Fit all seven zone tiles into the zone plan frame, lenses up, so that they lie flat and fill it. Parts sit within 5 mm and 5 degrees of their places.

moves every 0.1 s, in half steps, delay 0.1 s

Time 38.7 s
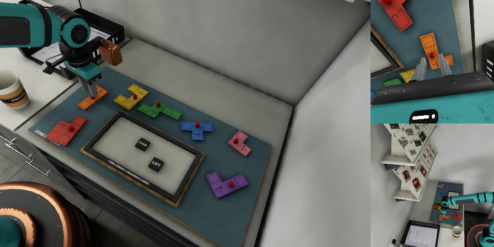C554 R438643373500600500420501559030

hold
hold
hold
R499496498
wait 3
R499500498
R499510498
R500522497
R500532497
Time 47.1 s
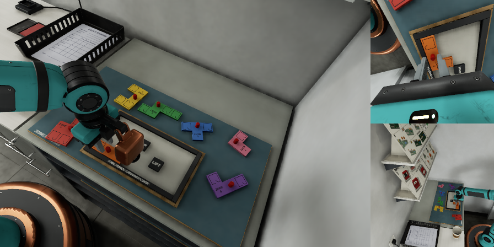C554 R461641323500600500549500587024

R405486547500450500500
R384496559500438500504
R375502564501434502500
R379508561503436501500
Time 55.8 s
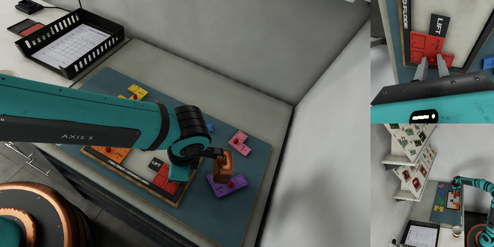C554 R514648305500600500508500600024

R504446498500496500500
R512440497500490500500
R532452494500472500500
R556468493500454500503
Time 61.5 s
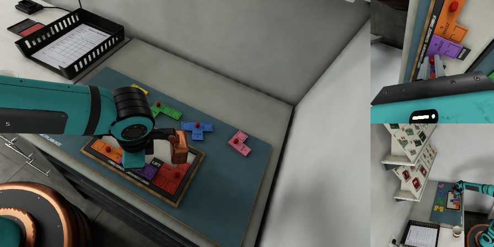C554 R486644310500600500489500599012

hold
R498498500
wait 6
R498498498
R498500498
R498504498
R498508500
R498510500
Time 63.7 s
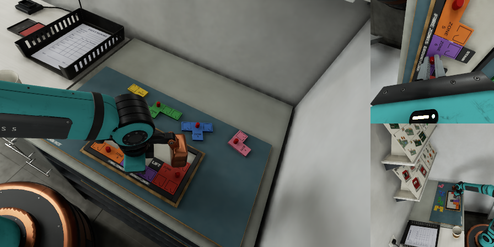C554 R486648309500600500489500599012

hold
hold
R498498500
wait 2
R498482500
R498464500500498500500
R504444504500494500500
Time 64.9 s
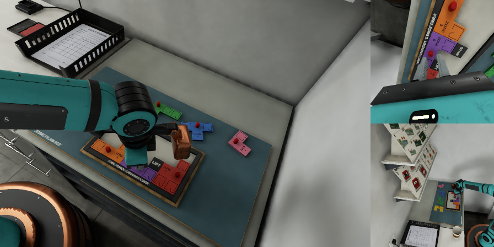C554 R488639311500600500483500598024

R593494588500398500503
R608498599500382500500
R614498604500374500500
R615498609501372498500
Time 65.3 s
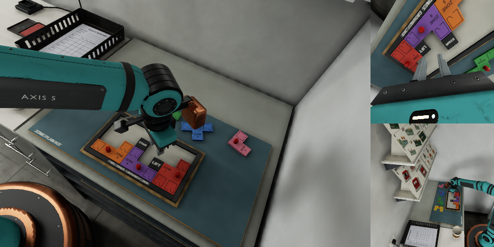C554 R501638323500600500438500578027

R614498607503372500503
R608502603503380501500
R597508593502390499500
R577516573502412500500
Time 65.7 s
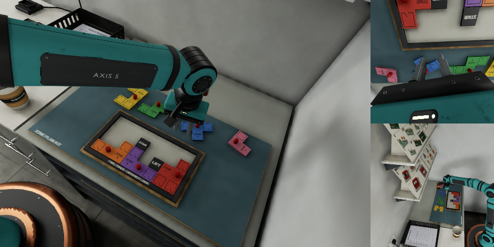C554 R519638339500600500402500521030

R556520555500436498500
R532520532500462500500
R516516517
R505510505
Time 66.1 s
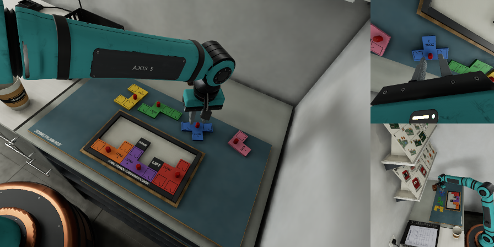C554 R530641349500600500402500480030

hold
hold
hold
hold
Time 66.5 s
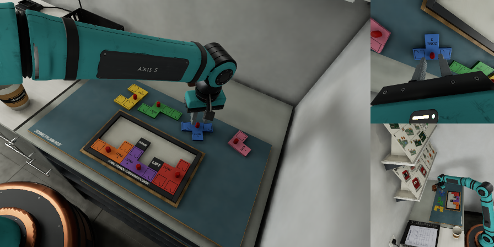C554 R531643350500600500403500477030

R498508500
R498520500
R500530500
R500532500500498498487
R500526502
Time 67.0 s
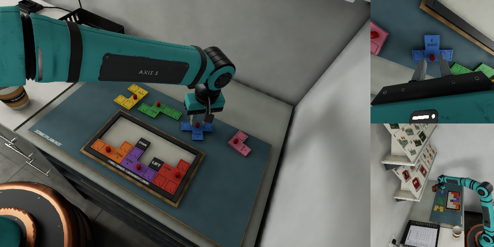C554 R531646350500600500403500477030

R498516501
R498508501500500500500
hold
hold
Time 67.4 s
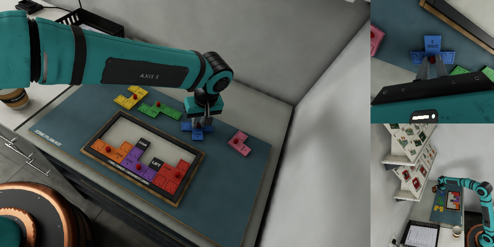C554 R531649350500600500403500476017

R498498500500500500483
hold
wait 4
R498484500
R497468497
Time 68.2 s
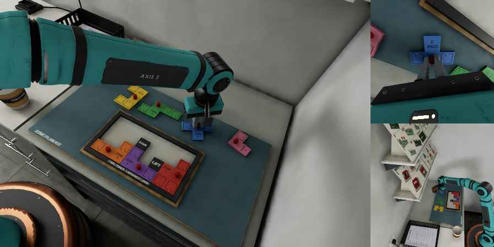C554 R531649350500600500403500476013

R494444492500504500500
R487430485500508500500
R477432468500520500500
R464446449500530500500
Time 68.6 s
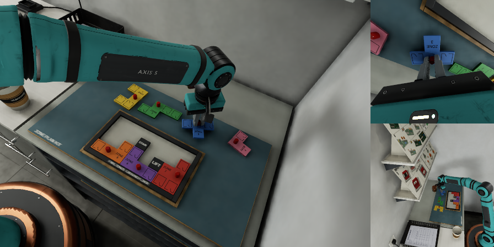C554 R531645350500600500403500477013

R450466427500542500500
R439482409500550500500
R435494405500554500500
R439502408500552500500
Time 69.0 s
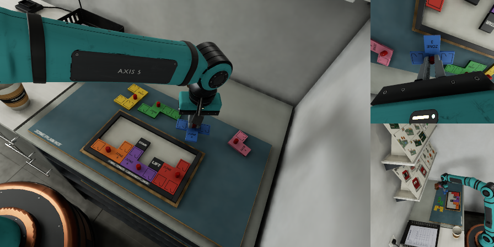C554 R525637342500600500400500493013

R448514426498542500500
R463524444498530500500
R478530467498518500500
R488532484
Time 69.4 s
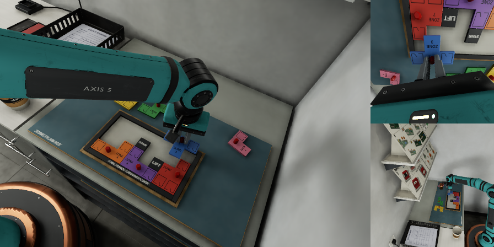C554 R516639327500600500402500522013

R492528494
R496520499
R498512499
hold
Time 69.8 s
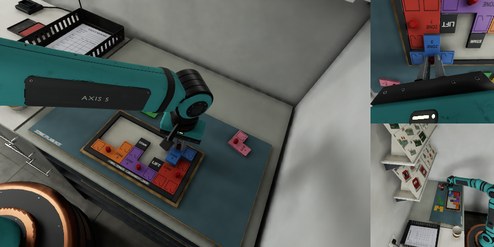C554 R515644325500600500403500526013

hold
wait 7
R498498499
R498502499
R498506499
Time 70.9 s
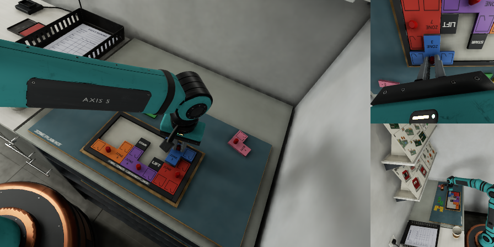C554 R515645325500600500403500526013

R498510501
R498510501
R500512500
R500508500
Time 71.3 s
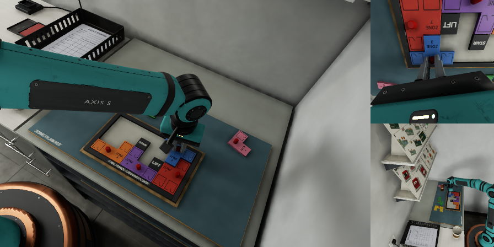C554 R515646325499600500403500526013

hold
R498500501
hold
hold
R498498501502502499515
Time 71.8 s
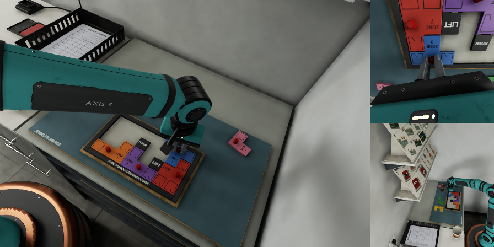C554 R515648325500600500403500526013

R498498501502502499512
hold
hold
hold
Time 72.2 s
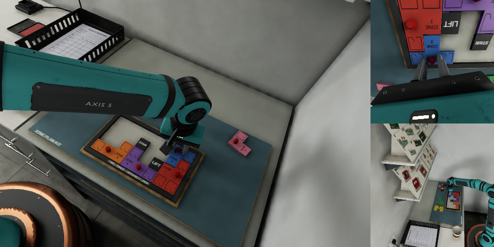C554 R515648325500600500404500526025

hold
R498480499
R498464499499498498500
R504444501499494498500
R516438504500484500500
R540450510500466500500
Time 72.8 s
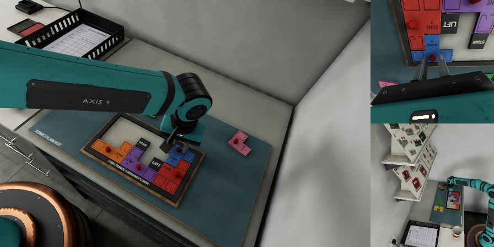C554 R515644325500600500403500526025

R566470517500444500503
R599488525500416500500
R625496531500394500500
R644496534500378500500
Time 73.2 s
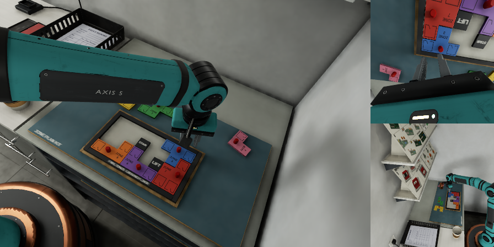C554 R524638327500600500400500501028

R650498537500374500500
R644502535501378498500
R632508532499388497503
R605514524500410497500
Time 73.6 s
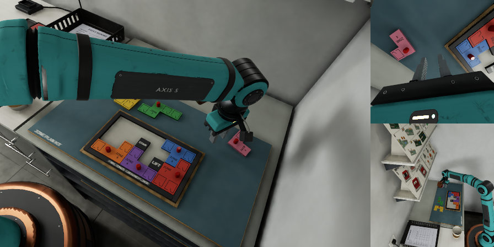C554 R547638333499600500420500440028

R576520518499434499500
R546520511500460500500
R522516505
hold
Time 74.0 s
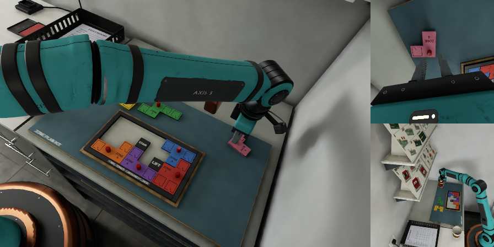C554 R561641336500600500452500412031

R500502500
hold
hold
R501508502
R502520504
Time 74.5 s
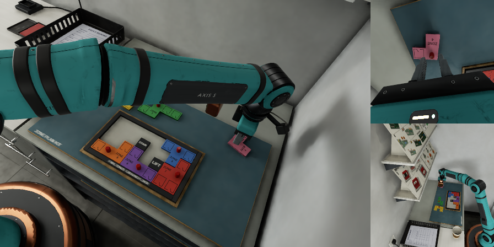C554 R562643336500600500455500411031

R504532504
R502534504500500500487
R501528502
R498518501
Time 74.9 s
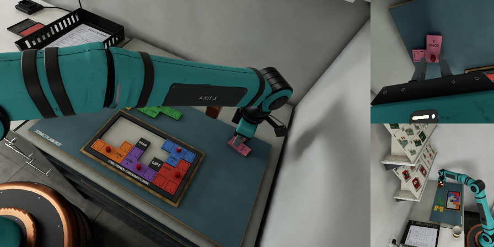C554 R563647337500600500455500411024

hold
hold
hold
R497496499499500498482
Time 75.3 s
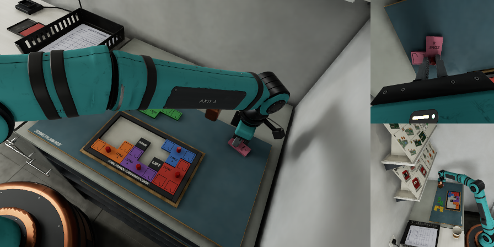C554 R563649337500600500455500411018

hold
hold
hold
hold
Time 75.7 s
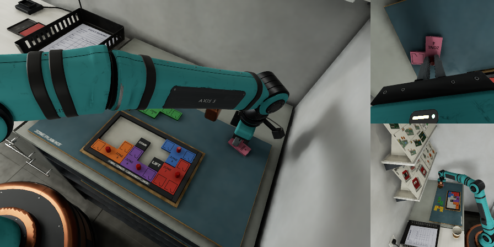C554 R563649337500600500455500411012

hold
R497482499
R497466499
R487444497500504500500
R473430496500512500500
R444434490500528500500
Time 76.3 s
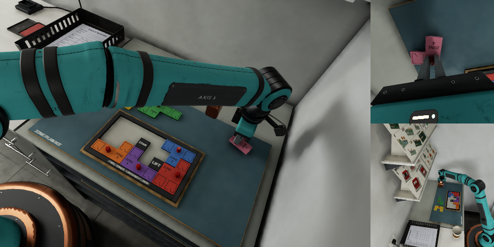C554 R563645337500600500454500411012

R414446486500546500500
R378466480500566500500
R351480474500580500500
R331490471500590500500
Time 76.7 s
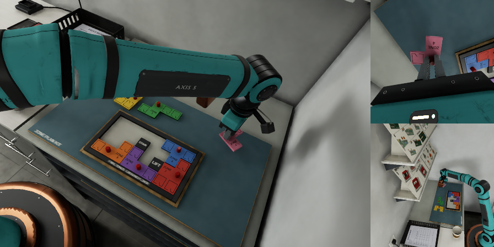C554 R550637335500600500434500425012

R322494469500594500500
R318496470502596501500
R319498467502596501500
R331500469502590501500
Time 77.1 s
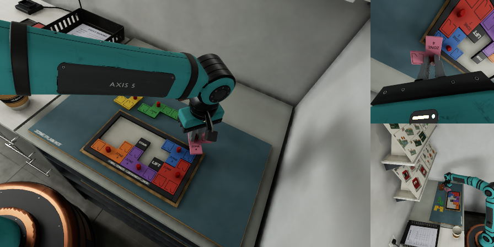C554 R523637330500600500406500467012

R345506474500582500500
R378514480500566500500
R408524485500548502500
R445532491500528502500
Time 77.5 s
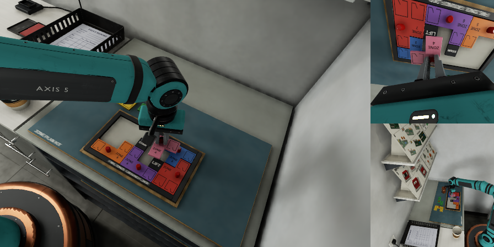C554 R501638326501600500400501506012

R471534496
R488530498500506500500
R496522499
R498512498
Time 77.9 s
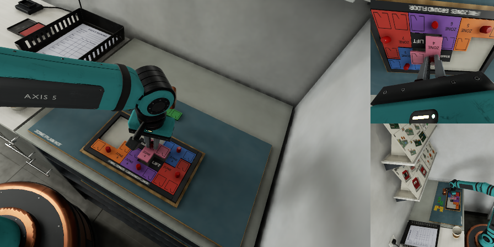C554 R495644325500600500402500518012

hold
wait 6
R498500498
hold
R498504498
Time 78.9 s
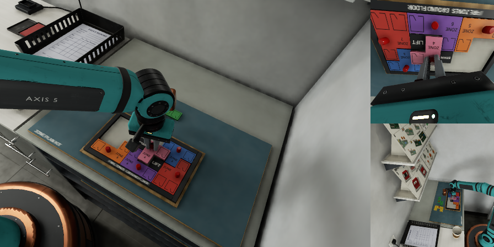C554 R495645325500600500402500519012

R498506498
R498510500
R498512498
R498512498
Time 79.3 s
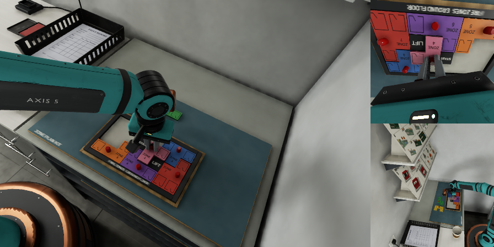C554 R495646325500600500402500519012

R498510498500498500500
hold
hold
hold
